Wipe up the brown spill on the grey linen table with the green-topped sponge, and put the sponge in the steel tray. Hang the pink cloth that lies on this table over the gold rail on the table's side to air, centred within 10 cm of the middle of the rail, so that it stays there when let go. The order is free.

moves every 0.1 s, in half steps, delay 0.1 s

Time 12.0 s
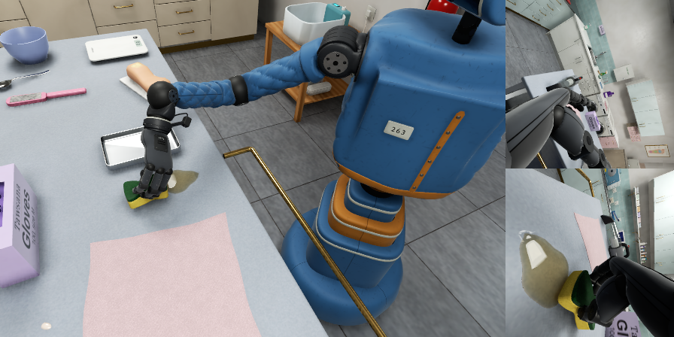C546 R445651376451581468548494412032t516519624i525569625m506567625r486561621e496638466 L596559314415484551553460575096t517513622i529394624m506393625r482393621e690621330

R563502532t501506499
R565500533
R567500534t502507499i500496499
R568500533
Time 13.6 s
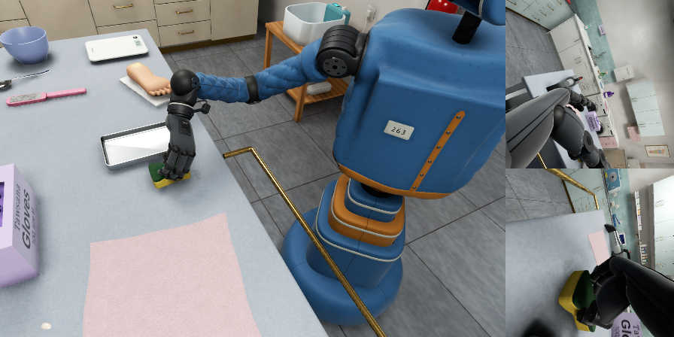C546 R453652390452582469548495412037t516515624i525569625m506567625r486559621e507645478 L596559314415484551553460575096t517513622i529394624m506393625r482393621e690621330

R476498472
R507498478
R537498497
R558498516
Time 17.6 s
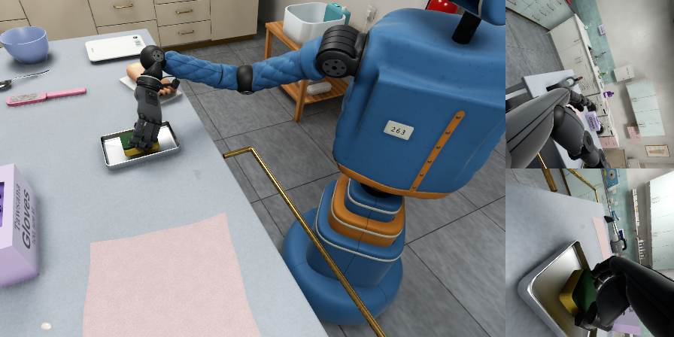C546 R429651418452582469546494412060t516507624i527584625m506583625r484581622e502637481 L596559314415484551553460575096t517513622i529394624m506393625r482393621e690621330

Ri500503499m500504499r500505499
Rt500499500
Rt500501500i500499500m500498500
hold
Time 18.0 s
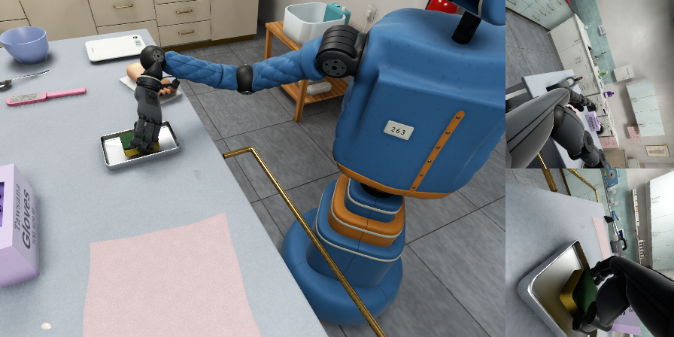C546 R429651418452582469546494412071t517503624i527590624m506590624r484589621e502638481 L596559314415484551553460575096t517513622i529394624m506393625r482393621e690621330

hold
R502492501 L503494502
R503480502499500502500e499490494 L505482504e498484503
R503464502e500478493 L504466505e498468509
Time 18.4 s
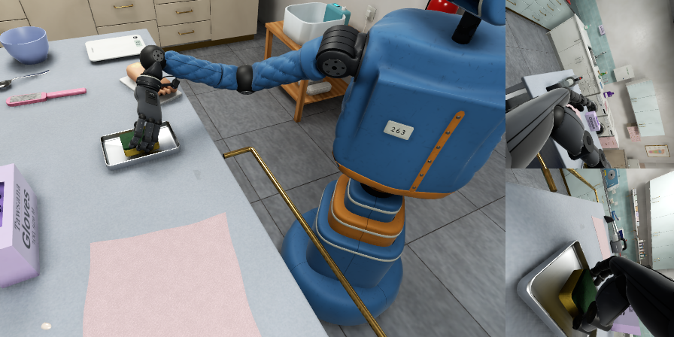C546 R429650418452582469546494412069t517504624i527589624m506589624r484589621e502637481 L596559314415484551553460575096t517513622i529394624m506393625r482393621e690621330

R503452502e499466492 L505452506499500502500e498454509
R503446502e495460494 L505446504e495448506
R502446501e495458494 L503448500e494450505
R502454501e498460496 L502456501e495454506
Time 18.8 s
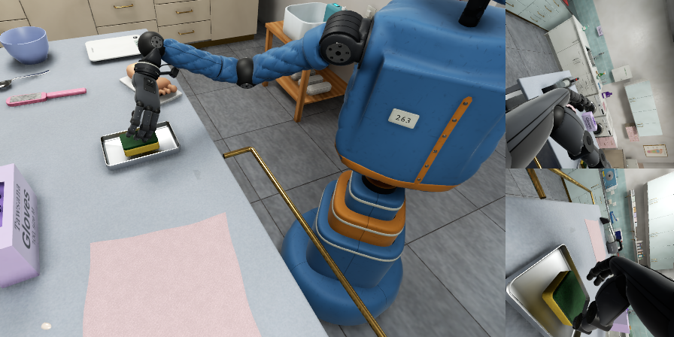C546 R429640419451582469547494412069t517504624i527589624m506589624r484589621e502631480 L596548315416484551553461575096t517513622i529394623m506393625r482393621e690612331

R502460501e500462497 L502462501e498460509
R504458501e500462497 L503458502e497458508
R504456501e500460497 L503458502e497458508
R503458500e500460497 L503460500e497458508
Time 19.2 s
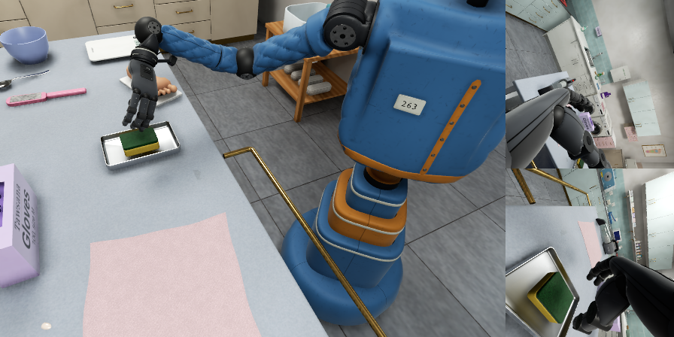C546 R429631418451582469547494412069t517504624i527589624m506589624r484589621e502622479 L596539315416484551553461575096t517513622i529394623m506393625r482393621e690602333

R502458501e498460496 L503462500e497460508
R502464501e500462497 L503468500e496466509
R503478500e502472497 L503480500e498476509
Re501490496 L503492500e498490503
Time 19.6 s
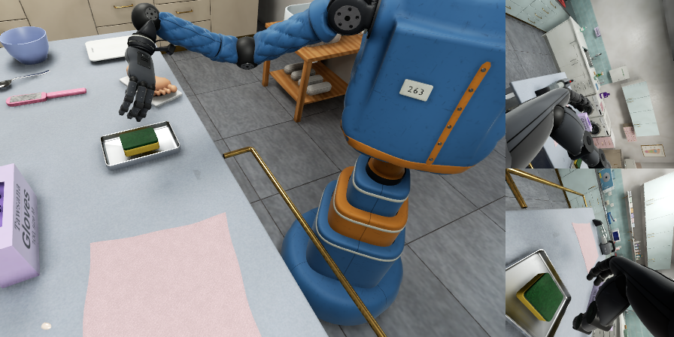C546 R429623418451582469547494412069t517504624i527589624m506589624r484589621e502614479 L596532315416484551553461575096t517513622i529394623m506393625r482393621e689594335

Le497500500
hold
L503494502500500500500
L505496504
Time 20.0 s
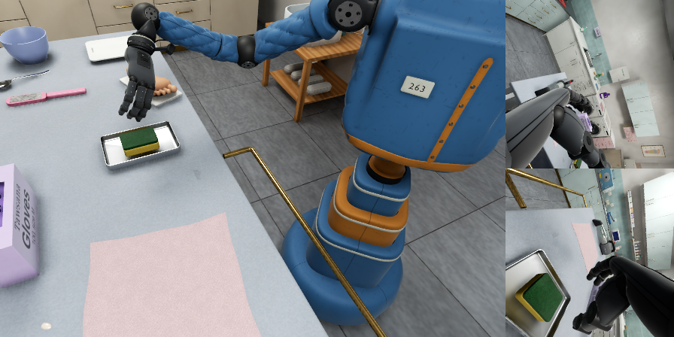C546 R429623418451582469547494412069t517504624i527589624m506589624r484589621e502613479 L596532314415484551553461575096t517513622i529394623m506393625r482393621e689593336

R506494499
R509496492
R518496479
R529496464
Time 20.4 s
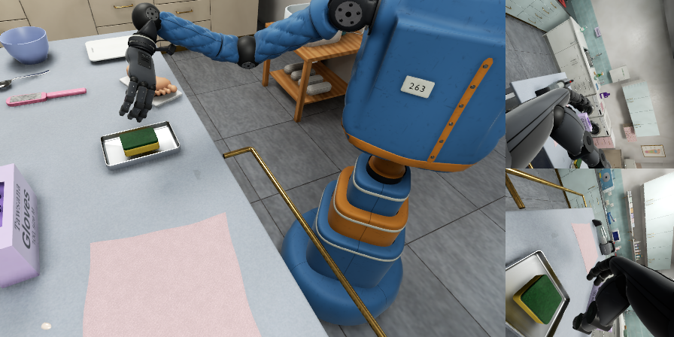C546 R430623417451582469546494412069t517504624i527589624m506589624r484589621e502613478 L596532314415484551553461575096t517513622i529394623m506393625r482393621e689593336

R540496450
R550496435500500500500
R556496424501500498500
R560496420501500496500
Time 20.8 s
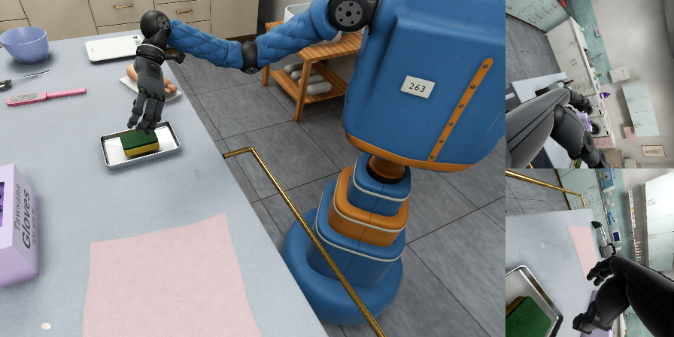C546 R439623404451582470546495412069t517504624i527589624m506589624r484589621e504616477 L596532314415484551553461575096t517513622i529394623m506393625r482393621e689593336

R561496418502502494500
R561496418503502492500
R559494417504502491500
R559494417504502491500
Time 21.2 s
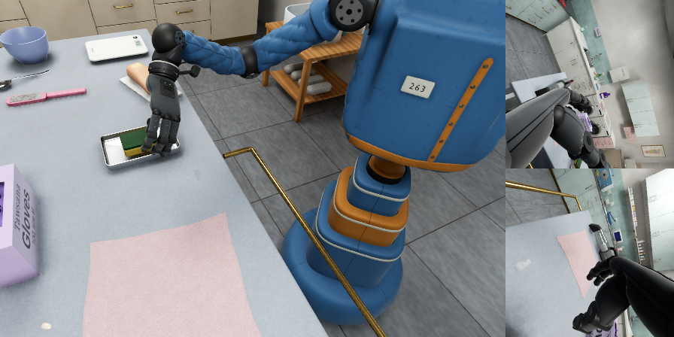C546 R451624385455585473545495411069t517504624i527589624m506589624r484589621e503617471 L596532314415484551553461575096t517513622i529394623m506393625r482393621e689593336

R558496418504504488500e486496445
R560500420505504486500e489498437
R558504418506504485500t500497500i500503500m500503500r500503500e490498433
R557512420508504483500e496500428
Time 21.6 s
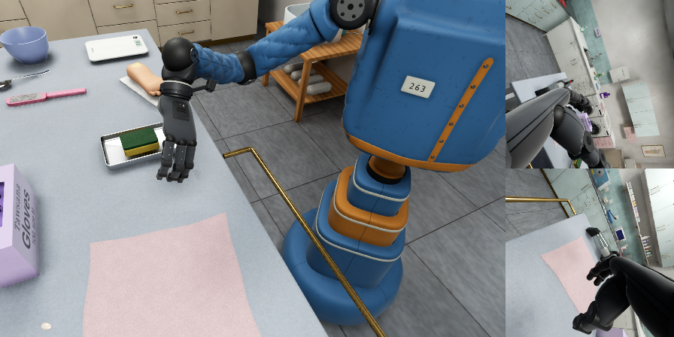C546 R464624367463590478541495409069t517504624i527589624m506589624r484589621e499616460 L596532314415484551553461575096t517513622i529394623m506393625r482393621e689592336

R556520422509504482500t500498500
R556526422509504482500
R554532423510506480500
R553536422509506477500
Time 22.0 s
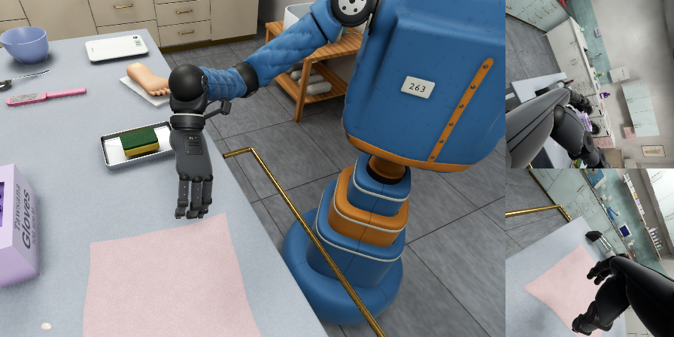C546 R476630349475596486537497407074t517502624i528592624m506592624r483592621e500616444 L596532314415484551553461575096t517513622i529394623m506393625r482393621e689593336

R552536424509506477500
R552536427510506480500
R546532435509506482500
R539526444508506483500
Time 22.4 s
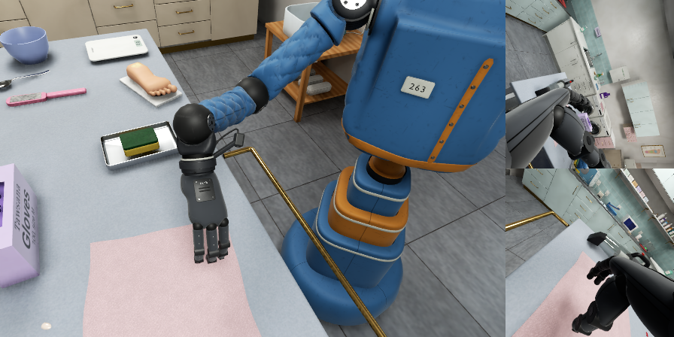C546 R487639333491600496532499405074t517502624i528592624m506592624r483592621e505616426 L596532314415484551553461575096t517513622i529394623m506393625r482393621e690593336

R530518460506504489500
R522512474503502492500
R512506487501502496500
hold
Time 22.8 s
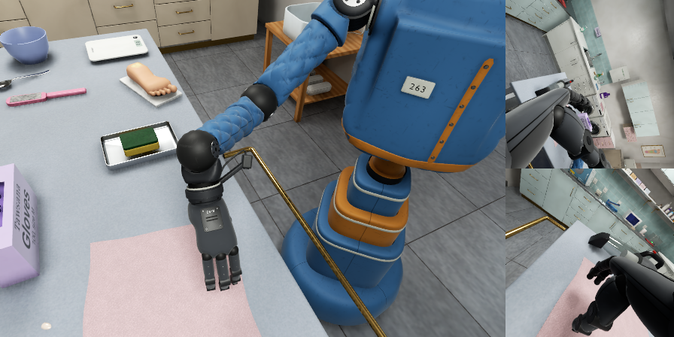C546 R493643324500600500530500404074t517502624i528592624m506592624r483592621e509614416 L596532314415484551553461575096t517513622i529394623m506393625r482393621e690593336

R502496501
hold
hold
hold
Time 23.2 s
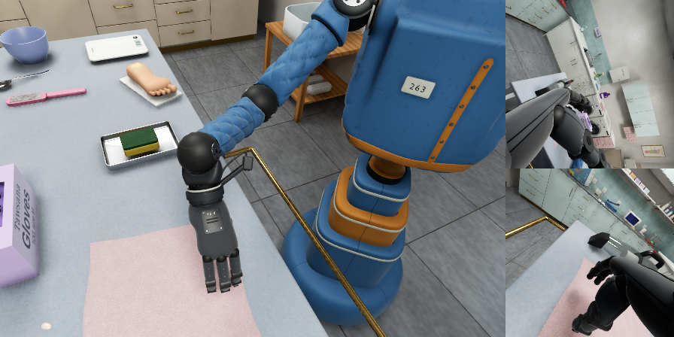C546 R493643324500600500529500404074t517502624i528592624m506592624r483592621e510614415 L596532314415484551553461575096t517513622i529394623m506393625r482393621e690593336

hold
R500498503
hold
hold
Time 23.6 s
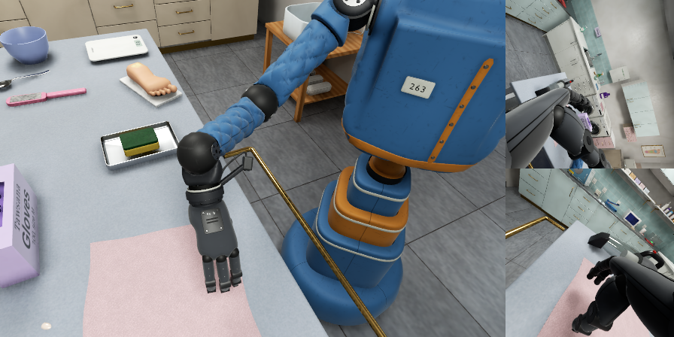C546 R493643324500600500529500404074t517502624i528592624m506592624r483592621e510614415 L596532314415484551553461575096t517513622i529394623m506393625r482393621e690593336

R500496503
hold
R502498501
R502510501
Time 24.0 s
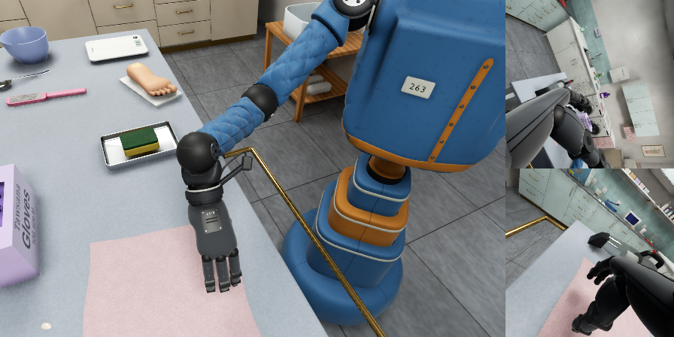C546 R493643324500600500529500404074t517502624i528592624m506592624r483592621e510614415 L596532314415484551553461575096t517513622i529394623m506393625r482393621e690593336

R502524501
R502536501
R503540502
R502532504
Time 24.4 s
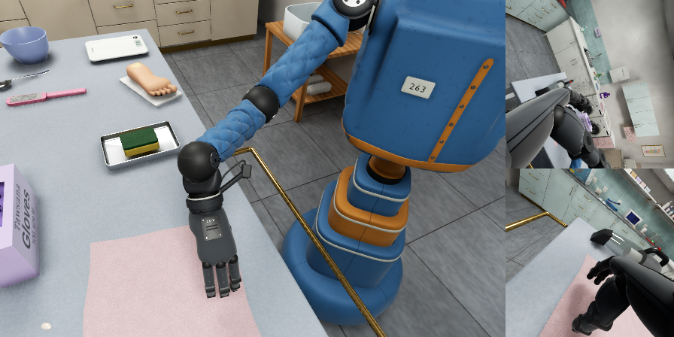C546 R493650324500600500529500404074t517502624i528592624m506592624r483592621e511616416 L596532314415484551553461575096t517513622i529394623m506393625r482393621e690593336

R500518503
hold
hold
hold
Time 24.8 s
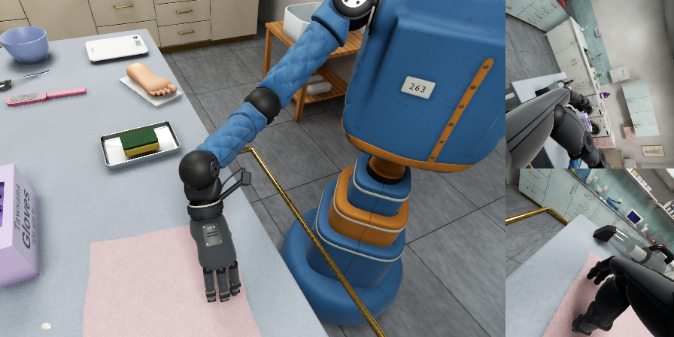C546 R493654324500600500529500404074t517502624i528592624m506592624r483592621e512617416 L596532314415484551553461575096t517513622i529394623m506393625r482393621e690593336

R502498504
R500502503
R502502501
R502500501
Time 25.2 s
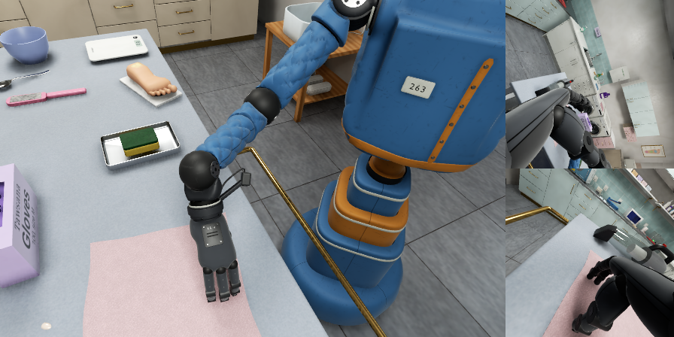C546 R493655324500600500529500404074t517502624i528592624m506592624r483592621e512617416 L596532314415484551553461575096t517513622i529394623m506393625r482393621e690593336

R502500501
R502502501
R503504502
hold
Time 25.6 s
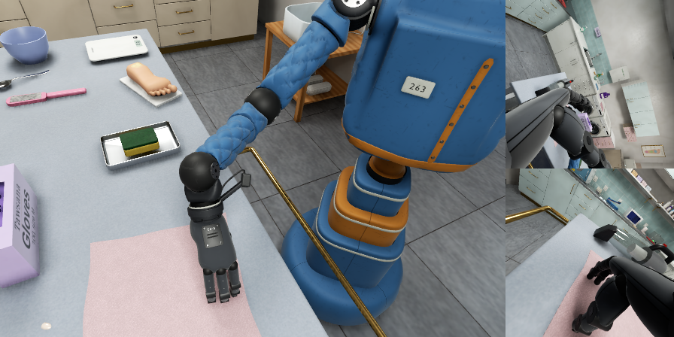C546 R493655324500600500529500404074t517501624i528592624m506592624r483592621e512617416 L596532314415484551553461575096t517513622i529394623m506393625r482393621e690593336

R502504504t500504500i499494500m500495501r500495500
R502506504
Rt500505500i499494500m500495500r500495500
R502508504t500505500i499494500m500495500r500495500
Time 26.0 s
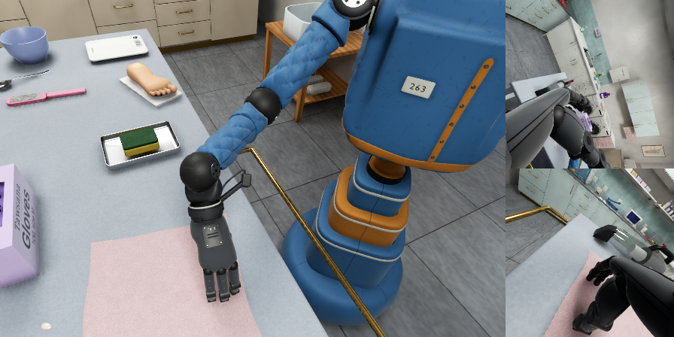C546 R493655324500600499529499404068t517503624i527587624m506588624r484588621e512617416 L596532314415484551553461575096t517513622i529394623m506393625r482393621e690593336

Ri499494500m500495500r500495500
Rt500505500i499495500m500495500r500495500
Rt500505500i500495500m500495500r500495500
Rt500505500i500495500m500495500r500495500
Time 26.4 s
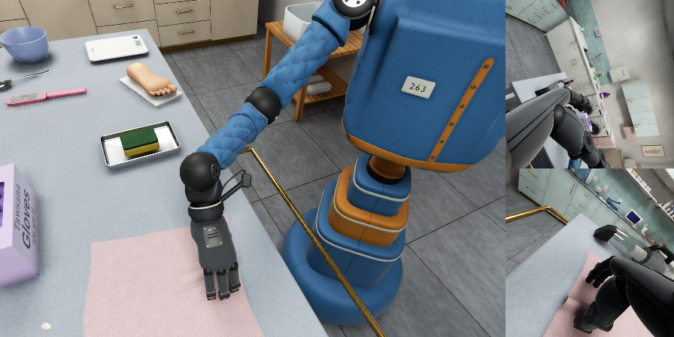C546 R493655324500600499529500404059t516506623i527581624m506583624r484582621e512617416 L596532314415484551553461575096t517513622i529394623m506393625r482393621e689593336

Rt501506500i500495500m500496500r500495500
Rt501506500i500495500m500496500r500495500
Rt501506500i500496500m500496500r500495500
Rt500506500i500496500m500496500r500495500
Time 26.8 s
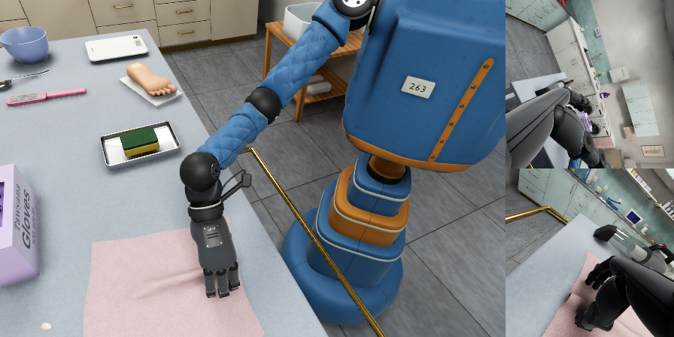C546 R493655324500600499529500404050t516510623i526576624m506577624r485575621e512617416 L596532314415484551553461575096t517513622i529394623m506393625r482393621e689593336

Rt500506500i500496500m500496500r500495500
Rt500506500i500496500m500496500r500495500
Rt501506500i500496500m500496500r500495500
Ri500496500m500496500r500495500
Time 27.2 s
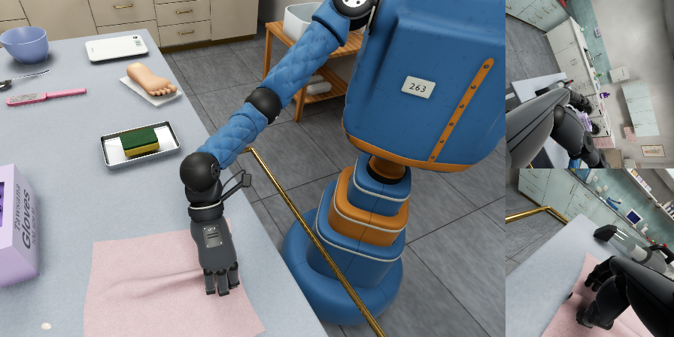C546 R493655324500600500529500404041t516515623i526571624m506572624r485569621e512617416 L596532314415484551553461575096t517513622i529394623m506393625r482393621e689593336

R502506504t501505500i500496500m500496500r500495500
Rt500505500i500496500m500496500r500495500
Rt500505500i500496500m500496500r500495500
Rt500505500i500497500m500496500r500495500
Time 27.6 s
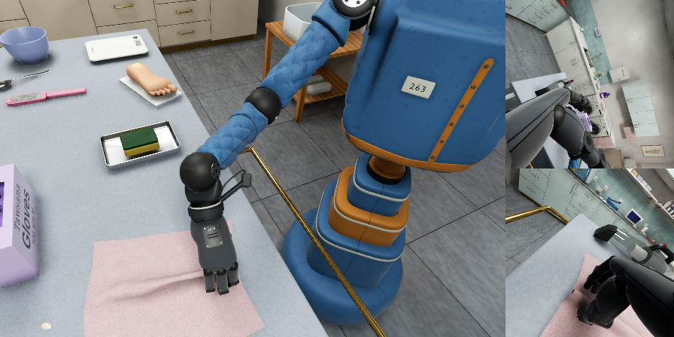C546 R493655324500600500529500404032t516519623i525566624m506567624r486562621e512617416 L596532314415484551553461575096t517513622i529394623m506393625r482393621e689593336

Rt501505500i500497500m500496500r500495500
R500508503t501505500i500497500m500496500r500495500
Rt501506500i500497500m500496500r500495500
R502508504i500497500m500496500r500495500
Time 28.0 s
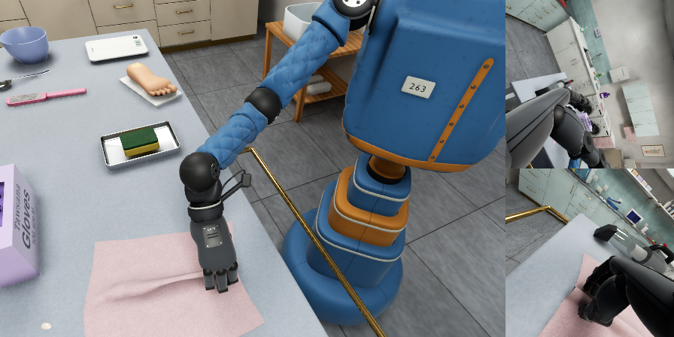C546 R493655324500600500529500404024t517523623i525562624m506563624r487556621e512617416 L596532314415484551553461575096t517513622i529394623m506393625r482393621e689593336

Rt500506500i500497500m500496500r500495500
R502506504t500506500i500497500m500496500r500495500
Rt500506500i500497500m500496500r500495500
Rt500506500i500496500m500495500
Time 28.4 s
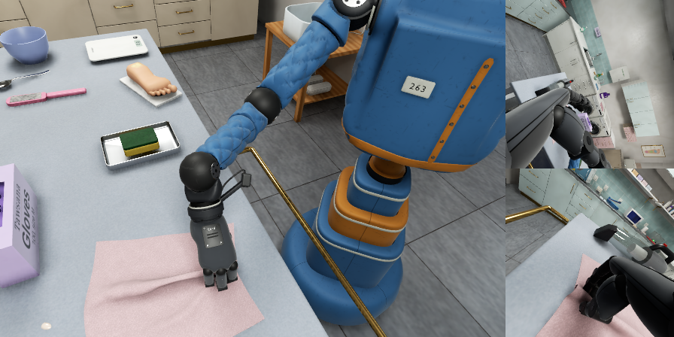C546 R493655324500600500529500404014t516528624i525559624m506558624r487550621e512617416 L596532314415484551553461575096t517513622i529394623m506393625r482393621e690593336

Rt500506500m500495500
R502508504t501506500i500496500m500495500
Rt501506500i500496500m500495500
Rt501506500i500496500m500495500
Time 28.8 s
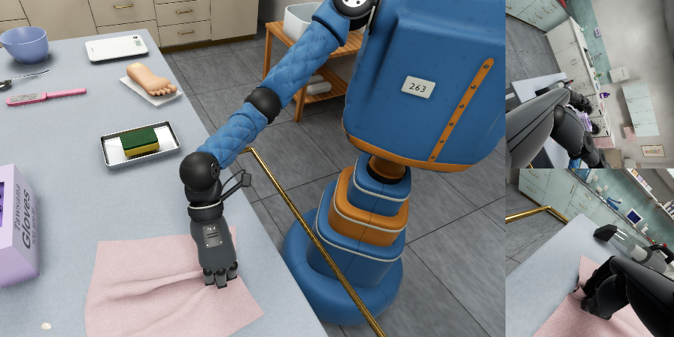C546 R493655324500600500529500404003t516534624i524554624m506552625r487547621e512617416 L596532314415484551553461575096t517513622i529394623m506393625r482393621e690593336

Rt500506500i500496500m500496500
R502508504t501502499i500495499
R502508504t501509498i500496499m500497499
Rt503525491i499488495m500492496
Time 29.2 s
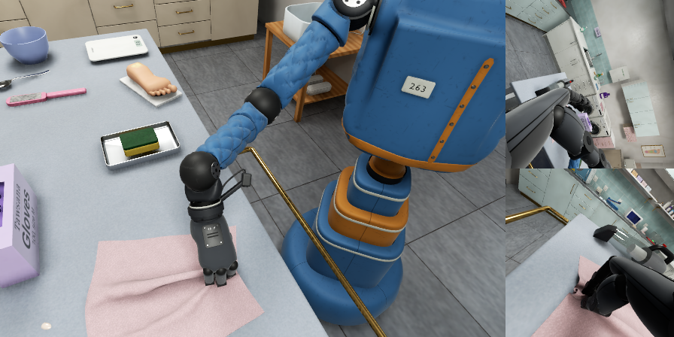C546 R493655324500600500529500404000t516534624i524551625m506549625r487547621e512617416 L596532314415484551553461575096t517513622i529394623m506393625r482393621e690593336

Rt506539482i498480490m500488493
Rt507544477i498477488m500486492
hold
Ri498477488
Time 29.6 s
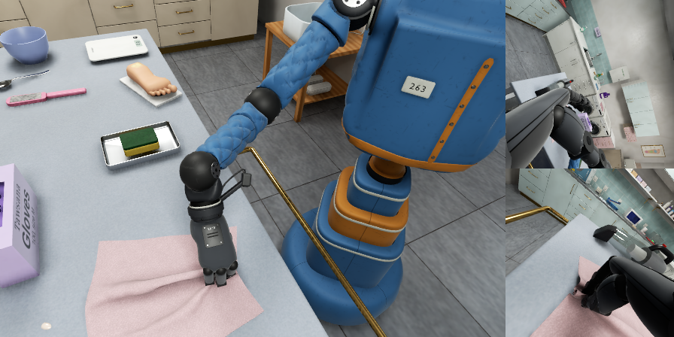C546 R493655324500600499529500404000t516537624i524551625m506550626r487547621e512617416 L596532314415484551553461575096t517513622i529394623m506393625r482393621e689593336

R502508504t507542476
Ri498476487
hold
hold
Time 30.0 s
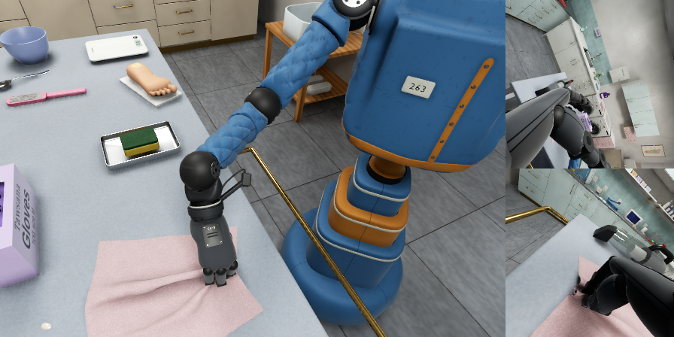C546 R493654324500600499529499404000t516537624i524551625m506551626r487547621e512617416 L596532314415484551553461575096t517513622i529394623m506393625r482393621e689593336

R504494505
R507488508
R512474511498498499500
R515452516496498499500t508540478m500484491
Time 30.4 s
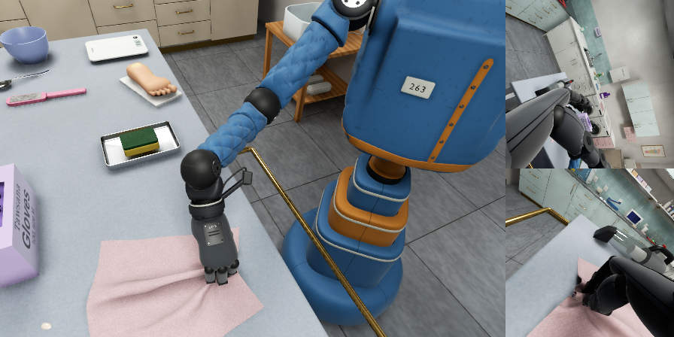C546 R494653325500600500529500404000t515539623i524551625m506551626r487547621e512617417 L596532314415484551553461575096t517513622i529394623m506393625r482393621e689593336

R522436521488496499500
R530430527481494499500
R532430534474492498500
R535430536470488497500
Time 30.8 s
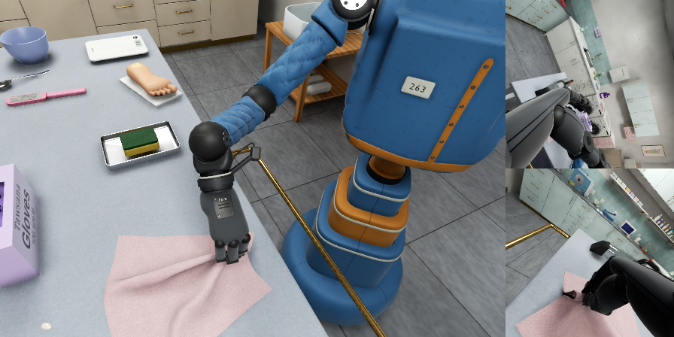C546 R499640329500599489533489406000t515539623i524551625m506551626r487547621e510620423 L596532314415484551553461575096t517513622i529394623m506393625r482393621e690592336

R537430537468488496500
R538430536465488497500
R538430536465486497500
R537430537465488497500
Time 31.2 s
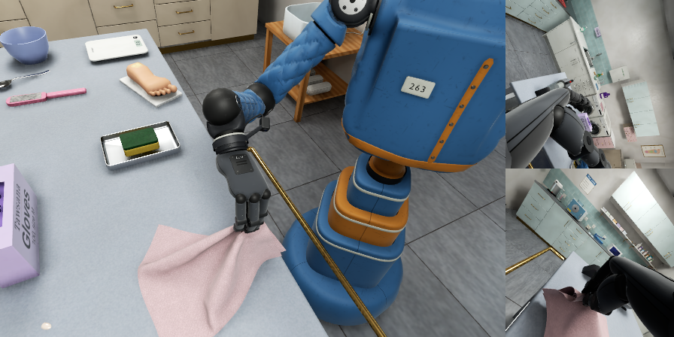C546 R507624336504593464541465415000t515540623i524552625m506551626r487547621e510625434 L596532314415484551553461575096t517513622i529394623m506393625r482393621e690593336

R539434539470488497500e520522527
R541436538474490498500
R546440539480492497500
R551444543487494498500
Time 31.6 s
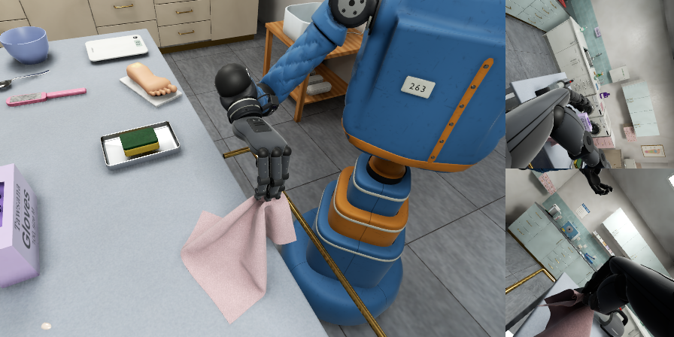C546 R515610343509583445546448428000t515540623i524552625m506551626r487547621e514629442 L596532314415484551553461575096t517513622i529394623m506393625r482393621e689592336

R554446545
R555450546
R552456541
R544462535
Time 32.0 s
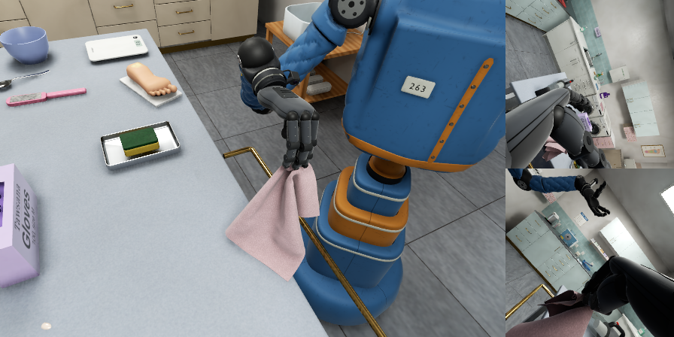C546 R527599352510581442547445431000t515540623i524552625m506551626r487547621e514630445 L596532314416484551553461575096t517513622i529394623m506393625r482393621e689592336

R530472527e499500492
R520482517e502500491
R511490508
hold
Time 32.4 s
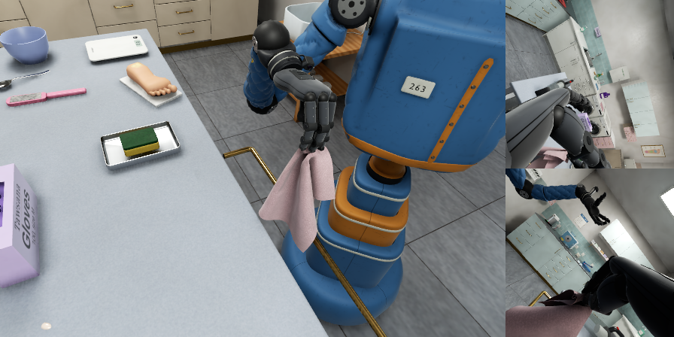C546 R533594357510581442547445431000t515540623i524552625m506551626r487547621e514630445 L596532314415484551553461575096t517513622i529394623m506393625r482393621e689593336

hold
hold
hold
hold
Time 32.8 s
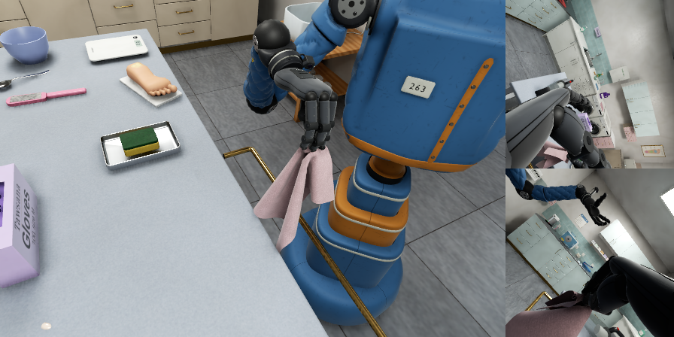C546 R533594357510581442547445431000t515540623i524552625m506551626r487547621e513630445 L596532314415484551553461575096t517513622i529394623m506393625r482393621e689593336

hold
hold
hold
hold
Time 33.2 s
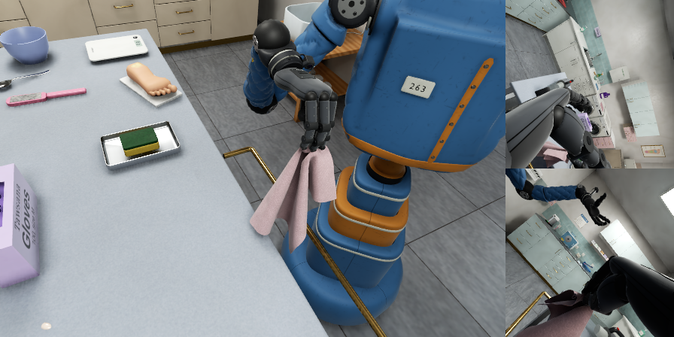C546 R533594357510581442547445431000t515540623i524552625m506551626r487547621e513629445 L596532314415484551553461575096t517513622i529394623m506393625r482393621e689593336

hold
hold
hold
hold
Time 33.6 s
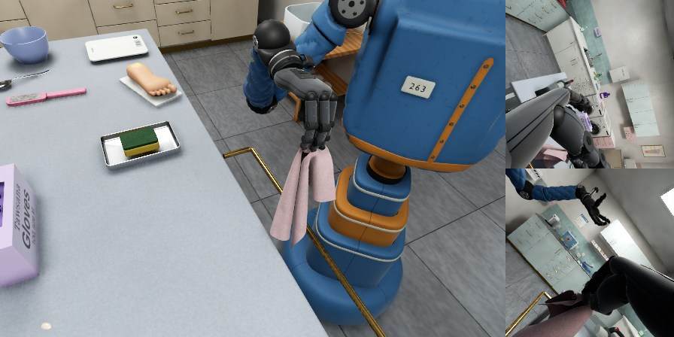C546 R533594357510581442547445431000t515540623i524552625m506551626r487547621e513629445 L596532314415484551553461575096t517513622i529394623m506393625r482393621e689592336

hold
hold
hold
hold
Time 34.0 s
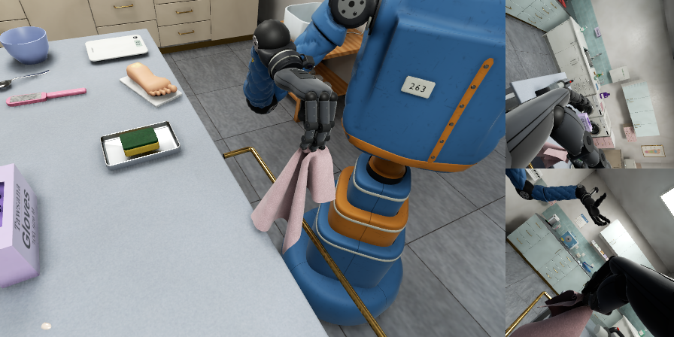C546 R533594357510581442547445431000t515540623i524552625m506551626r487547621e513629445 L596532314415484551553461575096t517513622i529394623m506393625r482393621e689592336

hold
hold
hold
hold
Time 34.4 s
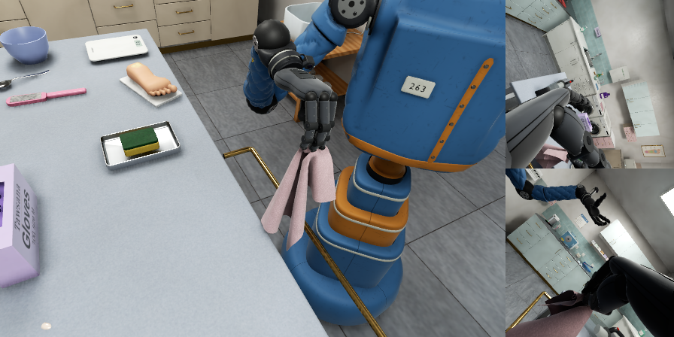C546 R533594357510581442547445431000t515540623i524552625m506551626r487547621e513629445 L596532314415484551553461575096t517513622i529394623m506393625r482393621e689592336

hold
hold
hold
hold
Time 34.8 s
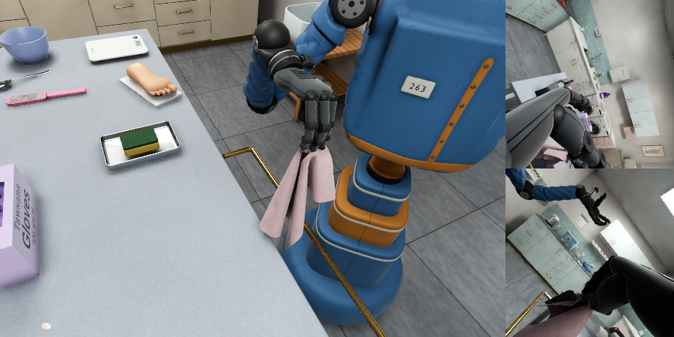C546 R533594357510581442547445431000t515540623i524552625m506551626r487547621e513630445 L596532314415484551553461575096t517513622i529394623m506393625r482393621e689593336

hold
hold
R500506503
R500516503
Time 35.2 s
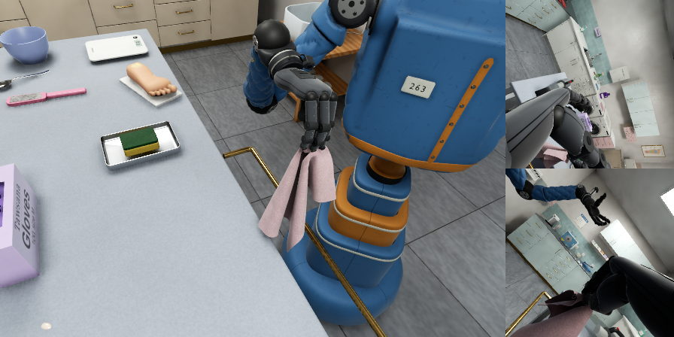C546 R533594357510581442547445431000t515540623i524552625m506551626r487547621e513630445 L596532314415484551553461575096t517513622i529394623m506393625r482393621e689593336

R499534502
R498550499
R498566499500500497500
R497576500501500496500
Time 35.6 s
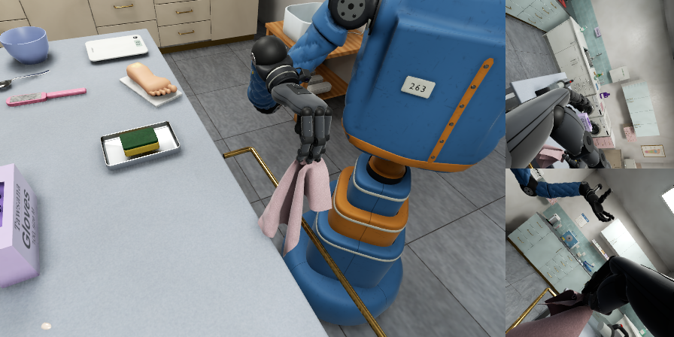C546 R533603357511581442547444432000t515540623i524552625m506551626r487547621e517633450 L596532314415484551553461575096t517513622i529394623m506393625r482393621e689593336

R499578502504500495500e545526536
R500578503505500494500e545522531
R506574505504500491500e542518531
R517568510504500491500e541516533
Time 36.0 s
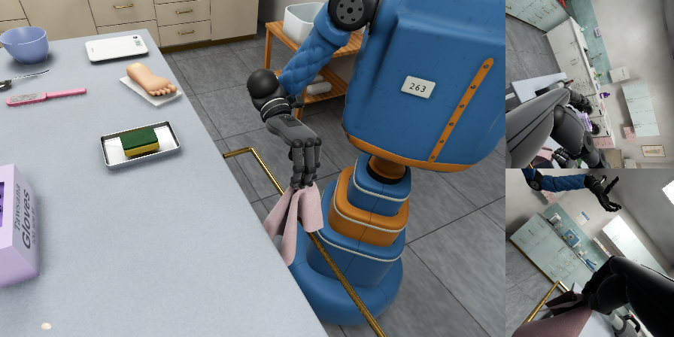C546 R532621357515581444544444430000t515540623i524552625m506551626r487547621e527638458 L596532314415484551553461575096t517513622i529394623m506393625r482393621e689592336

R532558517
R545548523502500497500
R556540529504500495500
R561540532504500495500
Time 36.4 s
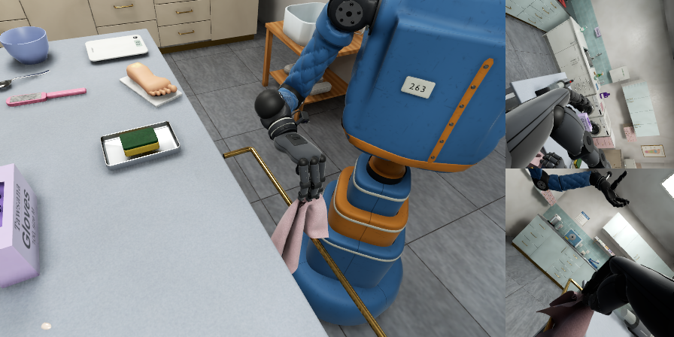C546 R540634361519582446542443429000t515540623i524552625m506551626r487547621e537641466 L596532314415484551553461575096t517513622i529394623m506393625r482393621e689593336

R559542531503500492500
R556546529504500491500e557502537
R548552526504500491500e544496538
R543558522503500492500e515488544
